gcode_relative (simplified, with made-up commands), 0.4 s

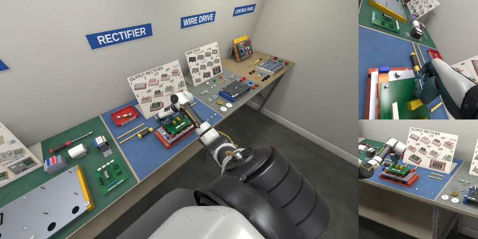R 507 -316 81, 5 7 -100, 61 78 9, 1, tips 18 35 106, 19 58 108, 7 43 71, -10 40 63, -21 39 56. Base. Head -40 48. Camera 53 -55 699, 51 -43 -74, -64 -77 0

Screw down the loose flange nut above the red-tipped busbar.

G91 G1 X-1.2 Y-2.7 Z-0.9 A-0.3 B0.4 C-35.8 S0.0
M100 (thumb) -0.4 -2.2 0.5
M100 (index) -0.2 1.1 0.5
M100 (middle) 0.1 0.1 -4.0
M100 (ring) 0.1 0.0 -3.0
M100 (little) -0.6 0.1 -2.6
